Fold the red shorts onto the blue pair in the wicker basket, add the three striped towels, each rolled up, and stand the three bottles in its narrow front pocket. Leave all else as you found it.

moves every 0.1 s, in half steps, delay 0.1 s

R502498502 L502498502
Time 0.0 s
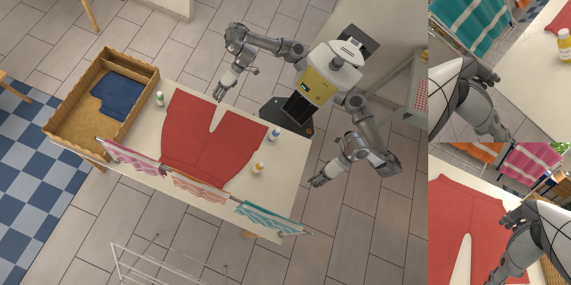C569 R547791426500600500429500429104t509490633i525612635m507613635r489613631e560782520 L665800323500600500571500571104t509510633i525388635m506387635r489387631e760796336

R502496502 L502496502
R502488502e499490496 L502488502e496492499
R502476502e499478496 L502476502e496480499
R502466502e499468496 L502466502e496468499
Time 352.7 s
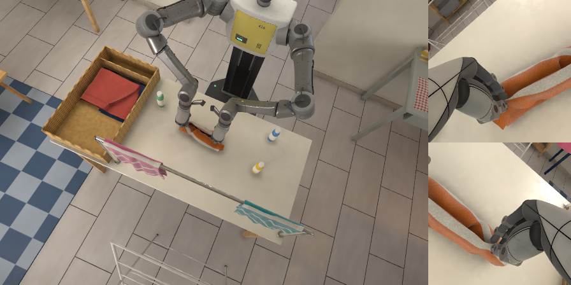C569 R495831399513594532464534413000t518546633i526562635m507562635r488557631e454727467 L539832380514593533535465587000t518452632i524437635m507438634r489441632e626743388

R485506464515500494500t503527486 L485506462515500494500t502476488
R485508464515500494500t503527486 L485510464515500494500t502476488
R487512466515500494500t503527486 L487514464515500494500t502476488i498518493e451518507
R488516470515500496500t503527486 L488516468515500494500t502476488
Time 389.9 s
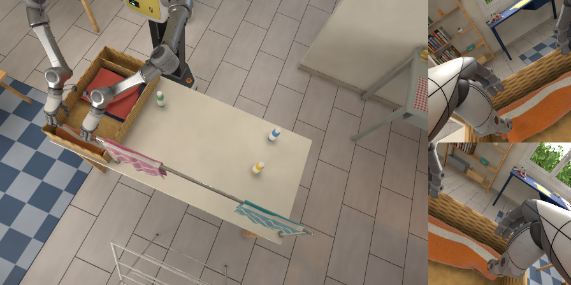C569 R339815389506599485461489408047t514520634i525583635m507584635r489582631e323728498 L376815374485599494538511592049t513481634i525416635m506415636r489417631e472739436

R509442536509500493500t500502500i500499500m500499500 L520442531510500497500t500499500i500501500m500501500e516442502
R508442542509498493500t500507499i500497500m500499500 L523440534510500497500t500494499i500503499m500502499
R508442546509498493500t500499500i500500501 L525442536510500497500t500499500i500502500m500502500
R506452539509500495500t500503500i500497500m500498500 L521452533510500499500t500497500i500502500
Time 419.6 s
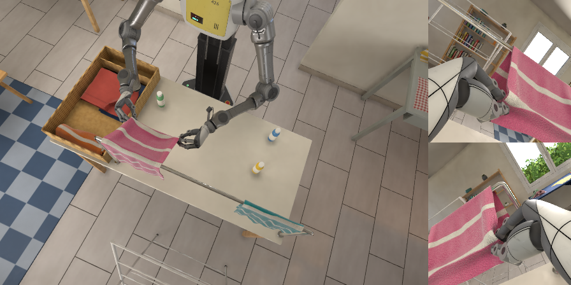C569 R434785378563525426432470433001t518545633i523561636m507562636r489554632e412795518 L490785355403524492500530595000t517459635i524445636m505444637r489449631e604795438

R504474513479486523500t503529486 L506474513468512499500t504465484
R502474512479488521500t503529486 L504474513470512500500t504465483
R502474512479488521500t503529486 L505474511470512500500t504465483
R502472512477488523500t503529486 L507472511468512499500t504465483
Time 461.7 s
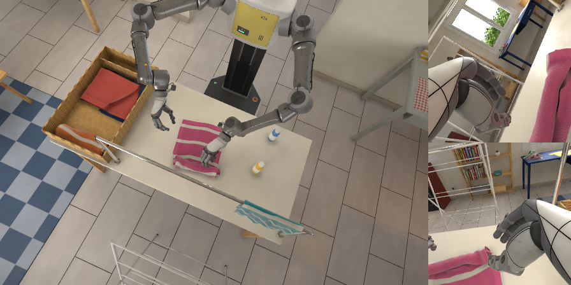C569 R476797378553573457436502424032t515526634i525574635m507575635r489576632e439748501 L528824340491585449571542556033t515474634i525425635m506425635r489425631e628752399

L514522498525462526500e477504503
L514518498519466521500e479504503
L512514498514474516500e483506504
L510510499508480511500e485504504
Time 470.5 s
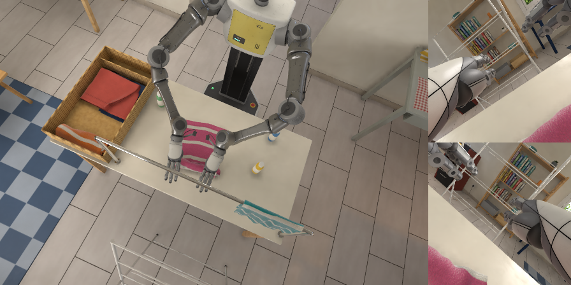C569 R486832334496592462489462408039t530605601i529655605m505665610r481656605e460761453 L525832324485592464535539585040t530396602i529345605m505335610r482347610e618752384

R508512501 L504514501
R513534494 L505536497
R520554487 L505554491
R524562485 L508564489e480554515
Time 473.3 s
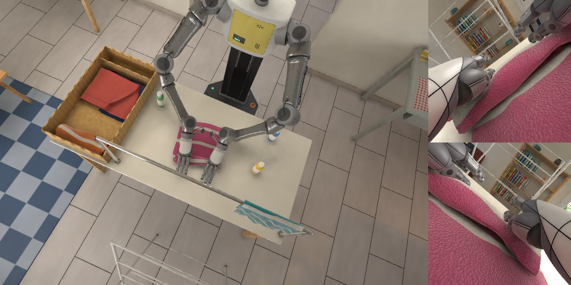C569 R498859349495592461489461409039t530604601i529655605m505666610r481656605e464786462 L532859340485592464535539585040t530396602i529345605m505335610r482347610e622773390

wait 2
R503496508 L503496508
R504494515 L504496515e496494497
R507494523 L507496523
R508494529e487492506 L506494529
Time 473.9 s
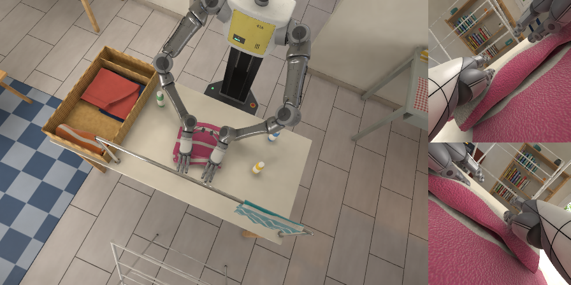C569 R499858352495592461490461409039t530604601i529655605m505666610r481656605e462785464 L533859343485592464535539585040t530396602i529345605m505335610r482347610e622772389

R508492531502500500500e487490506 L508494531
R510492532e488496510 L508494531
R508494531e488498512 L510494532
R508496531e488500510 L510494532
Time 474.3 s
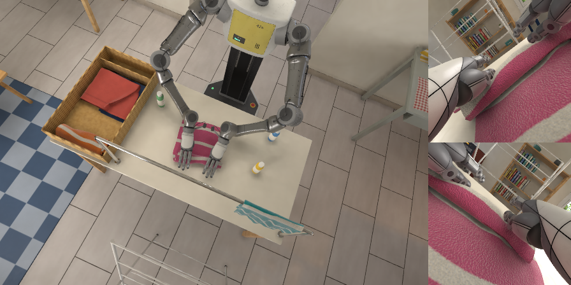C569 R501857359495592461490461408039t530605601i529655605m505666610r481656605e458784467 L534858349485592464535539585040t530396602i529345605m505335610r482347610e625772389

R508496531e488500512 L508494531
R508494531e490500513 L508494531
R510494532e490498513 L508494531
R510494532e490500511 L510496532
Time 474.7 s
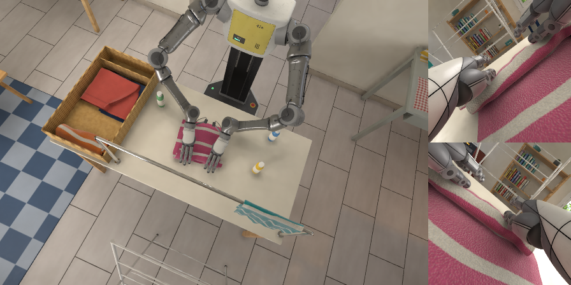C569 R502856365495592461489461408039t530605601i529655605m505666610r481656605e455784470 L536857356485592464535539585040t530396602i529345605m505335610r482347610e626772389

R510494532e490500511 L510496532
R508496529e492500511 L508494529
R507496523e495500509 L507496525
R503498519e495500505 L506498517
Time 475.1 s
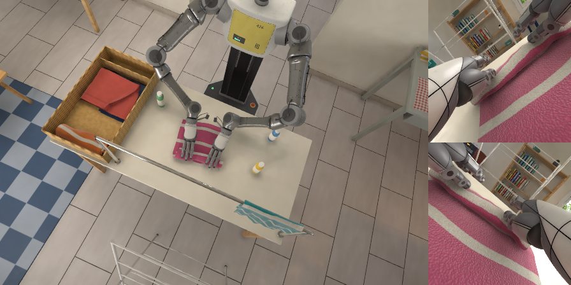C569 R504855371495592461490461408039t530605601i529655605m505666610r481656605e453783473 L538856362485592464535539585040t530396602i529345605m505335610r482347610e628772389

L503498510
R502498502
hold
hold
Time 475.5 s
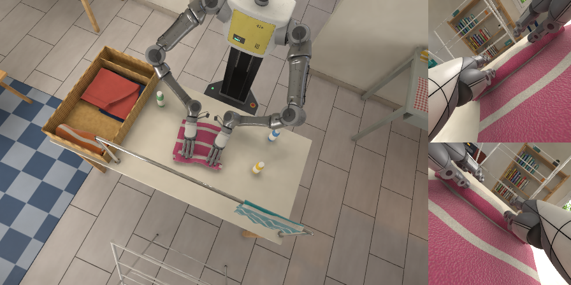C569 R504855372495592462490461408039t530605601i529655605m505666610r481656605e453783473 L538856363485592464535539585040t530396602i529345605m505335610r482347610e628773389

R502498502
hold
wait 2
R500488500 L500486498
R499478496 L499474494
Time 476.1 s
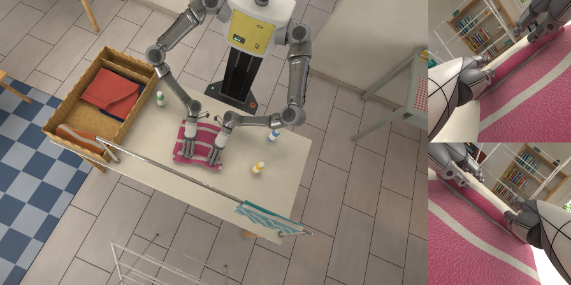C569 R504855372495592462490461408039t530605601i529655605m505666610r481656605e452783473 L538856363485592464535539585040t530396602i529345605m505335610r482347610e628772389

R498470486498500500500 L498466488
R495468475 L495464479
R491470464 L491468464e493472491
R490476454 L490476454e489474492
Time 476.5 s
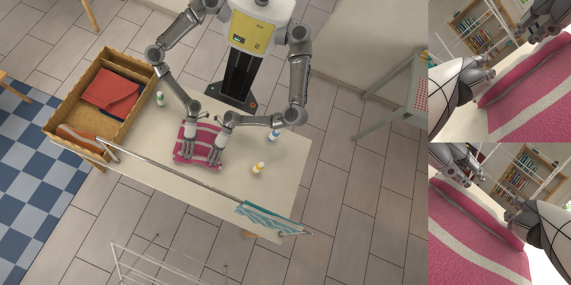C569 R503849368496592461489461409039t530605601i529655605m505666610r481656605e452779471 L537849359485592464535539585040t530396602i529345605m505335610r482347610e629767387

R488480442e519482464 L488482442e489482494
R485484433e524486461 L485484433e486488496
R484488439e525492465 L488488442e484492498
R490492454e524498473 L490492456
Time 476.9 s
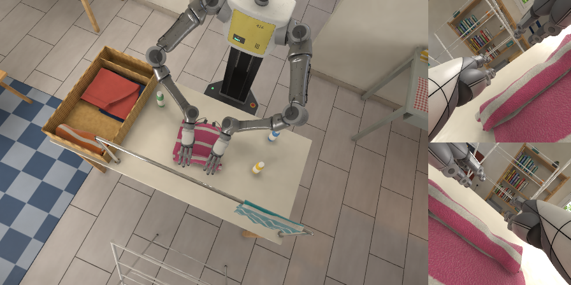C569 R500846354496592461490461408039t530605601i529655605m505666610r481656605e457776463 L534846346485592464535539585040t530396602i529345605m505335610r482347610e626763386

R495494477498500500500e516502486 L495494477
R499496496
hold
hold
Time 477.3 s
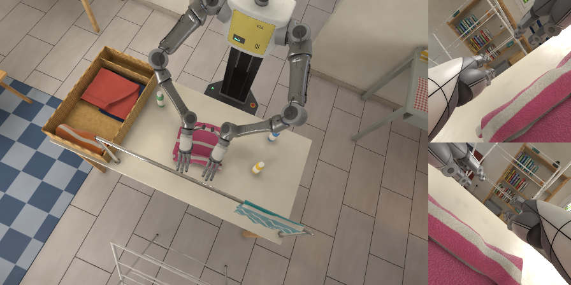C569 R499845350496592461490461409039t530605601i529655605m505666610r481656605e458776461 L533845341485592464535539585040t530396602i529345605m505335610r482347610e625763386

hold
hold
L500500502
R500500500
L500498502
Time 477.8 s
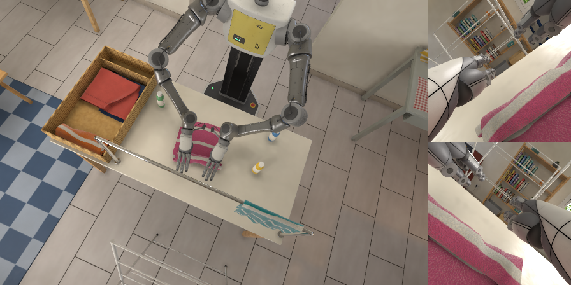C569 R499845350496592461490461409039t530605601i529655605m505666610r481656605e458776461 L533845341485592464535539585040t530396602i529345605m505335610r482347610e625763386

hold
hold
R499510490 L498510488
R497522475 L496524471
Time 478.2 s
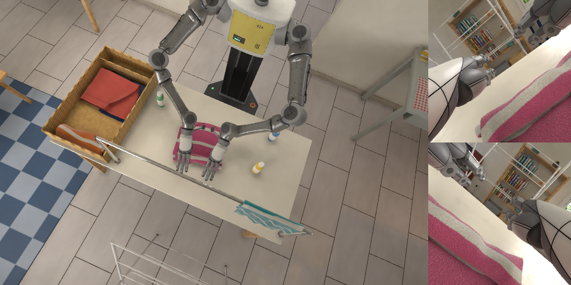C569 R498847348496592461490460409039t530605601i529655605m505666610r481656605e459777461 L532846340485592464535539585040t530396602i529345605m505335610r482347610e625764386

R497536463 L494536459
R496544459 L494542455
R498542469 L496542469e471536516
R498538484 L498538484e477532517
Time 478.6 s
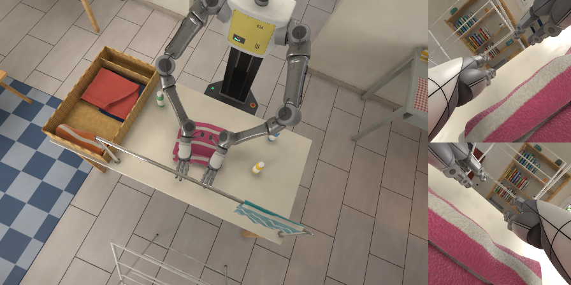C569 R498856340496592461490461408039t530605601i529655605m505666610r481656605e469784457 L531856331485592464535538585040t530396602i529345605m505335610r482347610e620771389

R499536496 L501536494e481536518
R502532502 L500532502e484534516
R503522507500500500500 L501522504e488524512
R503510508 L503510510
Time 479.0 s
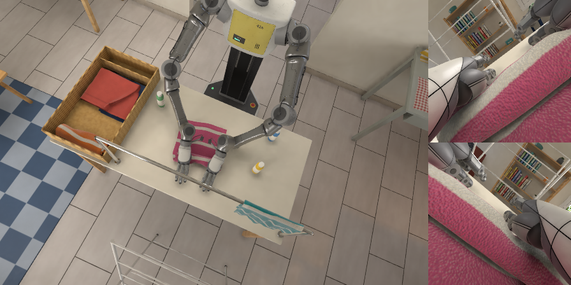C569 R497863339496592461490461408039t530605601i529655605m505666610r481656605e475790457 L531863330485592464535539585040t530396602i529345605m505335610r482347610e617777392

R505496521 L507496521
R509488536e472490512 L509488534
R510484540 L509486538
R509486536 L509486534
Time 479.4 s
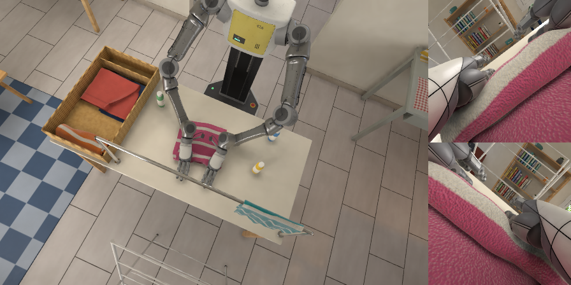C569 R499862345496592461490461409039t530605601i529655605m505666610r481656605e469789460 L532862336485592464535539585040t530396602i529345605m505335610r482347610e621776391

R509490534 L509490534e507490495
R509490534 L509490534
R509490534 L509490534
R507490535 L509490536
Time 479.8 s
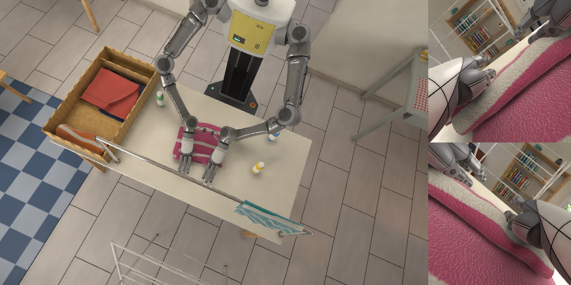C569 R501860353496592461489461409039t530605601i529655605m505666610r481656605e463788464 L534860343485592464535539585040t530396602i529345605m505335610r482347610e624774390

R509492536 L509492536
R509492534e487494508 L509494534
R508494527 L506494527
R505496519t500500501 L505496519
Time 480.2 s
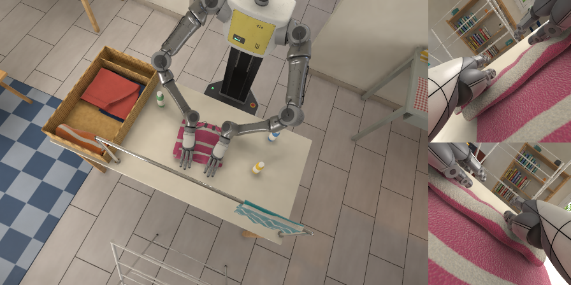C569 R503858359496592461490461409039t530605600i529655605m505666610r481656605e460787468 L536858350485592464535539585040t530396602i529345605m505335610r482347610e627774390

L505498511
R501498504
hold
L500498502
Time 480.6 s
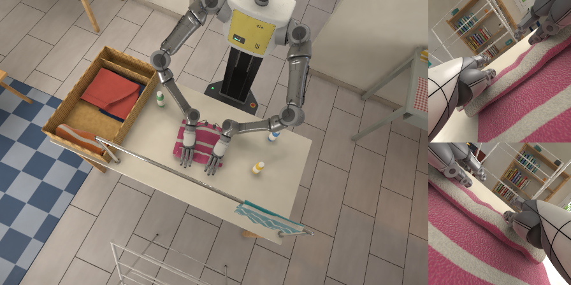C569 R503858361496592461490461409039t530605601i529655605m505666610r481656605e459787468 L536858351485592464535539585040t530396602i529345605m505335610r482347610e627774390

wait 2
R502502500 L500502500
R502506500 L500504500
R503502507 L503502508e494502501
R506498517 L505498519e498498500
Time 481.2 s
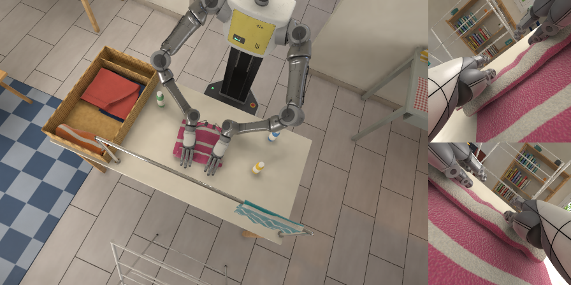C569 R503859360496592461490461409039t530605601i529655605m505666610r481656605e459787469 L536859351485592464535539585040t530396602i529345605m505335610r482347610e627774390

R507496525 L507496525e502500500
R508496529 L508496529e504502501
R508494529 L508496529
R506494527 L508496527
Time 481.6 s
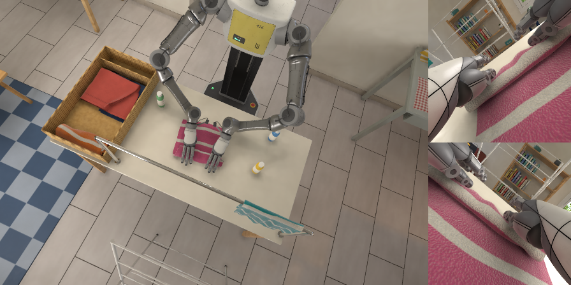C569 R504859366496592461490461409039t530605601i529655605m505666610r481656605e457788472 L537859357485592464535539585040t530396601i529345605m505335610r482347610e628774390

R508496527 L508496527
R508498527 L508496527
R508498527e493498507 L506496527
R506498527 L507496525
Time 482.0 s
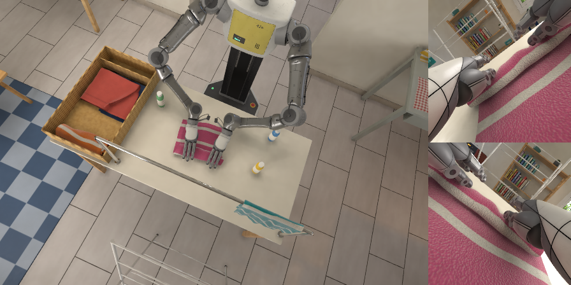C569 R506858372496592461490461409039t530605601i529655605m505666610r481656605e455788475 L539858362485592464535539585040t530396601i529345605m505335610r482347610e630775390

R507498523 L507498523e498500500
R506498517 L506500517
hold
L501498504
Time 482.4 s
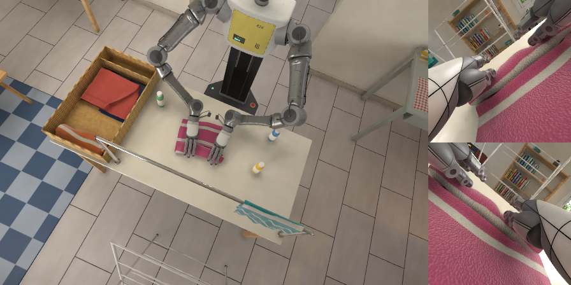C569 R507858376496592461490461409039t531605601i529655605m505666610r481656605e454788476 L540858367485592464535539585040t530396601i529345605m505335610r482347610e630776390

hold
R502498502t500499500
hold
hold
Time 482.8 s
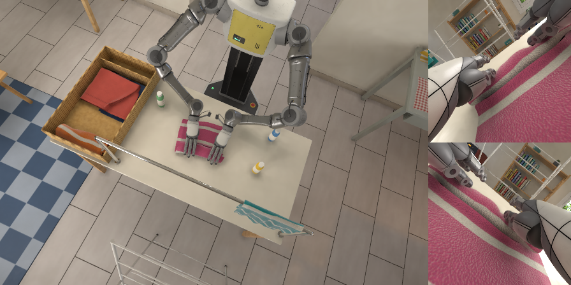C569 R507858376496592461490461409039t531605600i529655605m505666610r481656605e454788476 L540858367485592464535539585040t530396601i529345605m505335610r482347610e630776390

Rt500499502
Rt500499501
R502492502t500499501 L500492500
R502484502t500499501 L502484502
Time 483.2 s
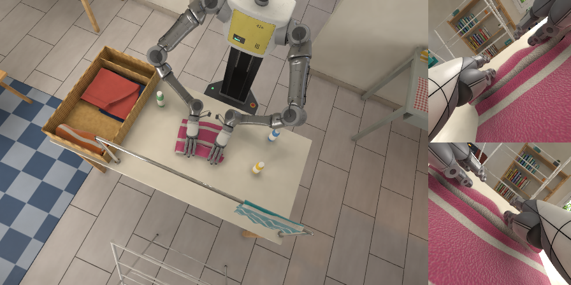C569 R507858376496592461490461409039t531605600i529655605m505666610r481656605e454788476 L540857366485592464535539585040t530396601i529345605m505335610r482347610e630775390

R501474504 L501474504
R501464506 L501466506
R503460507500500502500t500501500e489474492 L503462508e503476490
R503460508e489472490 L503460508e501474490
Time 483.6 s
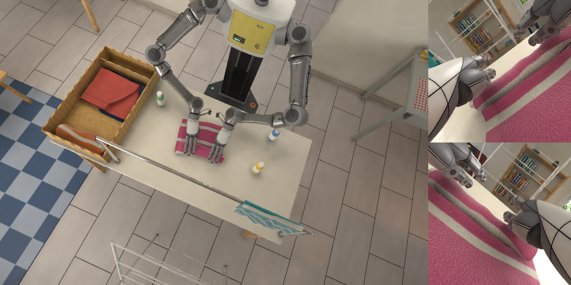C569 R507851377496592461490461409040t530604602i529655605m505666610r481656605e451784476 L540851368485592464535539585040t530396601i529345605m505335610r482347610e632771389

R502462512504502501500 L502462512504498499500e501478492
R502462514508502499500 L504462517508496497500e501476492
R499462522512504498500 L507464523511494495500e501476492
R497462532516504498500 L508464531513492494500e499476492
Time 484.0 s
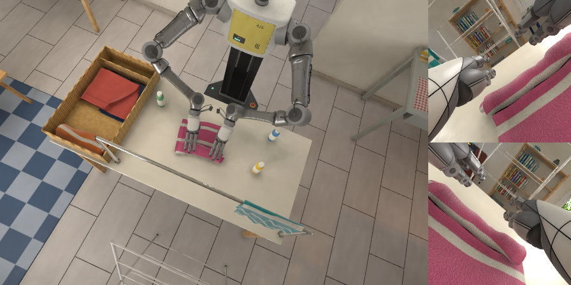C569 R507843380496594466488466407039t530604601i529655605m505666610r481656605e448777475 L541843371487594469533534588040t530396601i529345605m505335610r482347610e633766387

R494464544516504498500 L510464540515492494500e497478493
R491464551516504498500 L513464548515492494500e499480494
R487466561516504498500 L516464557515490494500e495484495
R486466567516504498500 L518468561515490494500e495486495
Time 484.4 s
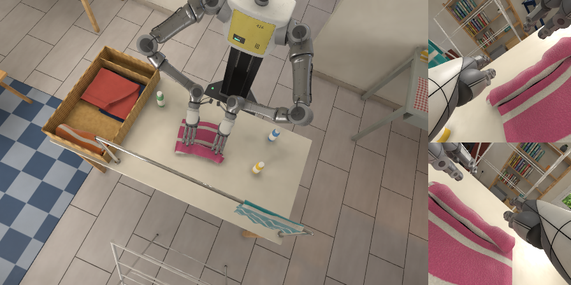C569 R505836391497597478484477404039t530604601i529655605m505666610r481656605e442768478 L544836382493597479528522593040t530396601i529345605m505335610r482347610e633762386

R488472559514504498500 L516474557513492494500
R492480545512502500500 L514480544511496495500
R496488528508502499500 L508488527507498497500
hold
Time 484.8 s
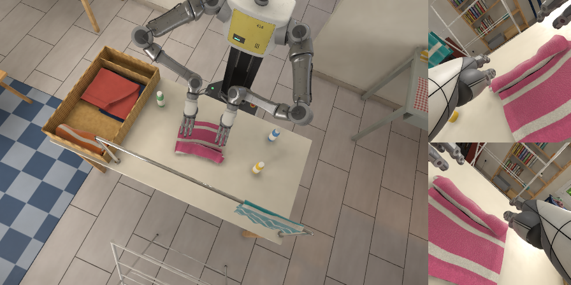C569 R503831402497599486482486403039t530604601i529655605m505666610r481656605e438762482 L547831391496599486525514596040t530396601i529345605m505335610r482347610e632761385

hold
R502498502
L502498502r500499498
Lt499504505i499503504m500501501
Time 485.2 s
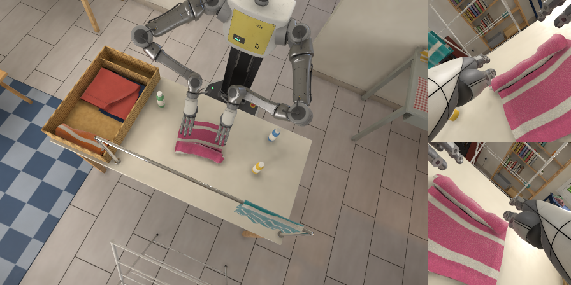C569 R503831402497599486482486403039t530604601i529655605m505666610r481656605e437762482 L547831392497599486525514596040t530396601i529345605m505335610r482348610e632761385

Lt493529523i498513514m500510509r500498497
Lt486565535i497523521m501523518r503510507
Lt482598526i497532522m502533519r505521514
Lt485585509i498529517m502540515r506533517
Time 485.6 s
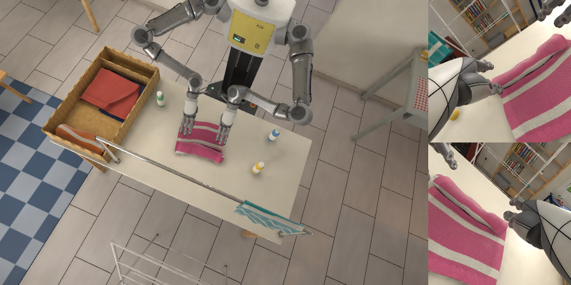C569 R503831402497599486482486403039t530604601i529655605m505666610r481656605e437762482 L547831392497599486525514596077t517456636i526369626m506358628r485359620e632761385

Li499519509m501529507
Lt497522496m500516503r502516505
hold
hold
